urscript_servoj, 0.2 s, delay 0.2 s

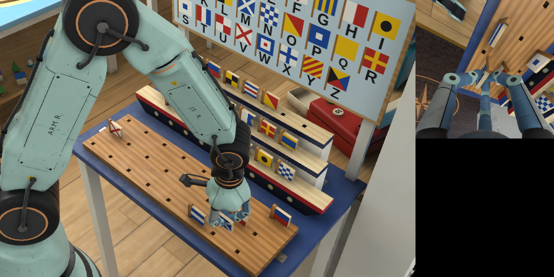R joints 34 14 129 23 29 -54, 299 -193 855, 8 5 -100, 100 0 8, 3, tips 0 -13 146, 5 5 143, -6 6 143. Torso joints 214. Base. Camera -236 -592 1733, 55 47 -69, 67 -74 2
servoj([0.5995, 0.2409, 2.2515, 0.4024, 0.4983, -0.9459])
rq_move(250)
set_thumb([0.000, -0.013, 0.146])
set_index([0.005, 0.005, 0.143])
set_middle([-0.006, 0.006, 0.143])
set_torso([0.214])
set_base([0.000, 0.000, 0.0000])

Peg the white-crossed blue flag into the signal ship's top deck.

servoj([0.4870, 0.2324, 2.0437, 0.2551, 0.6819, -0.6765])
rq_move(246)
set_thumb([0.000, 0.006, 0.135])
set_index([-0.012, -0.007, 0.129])
set_middle([0.011, -0.007, 0.130])
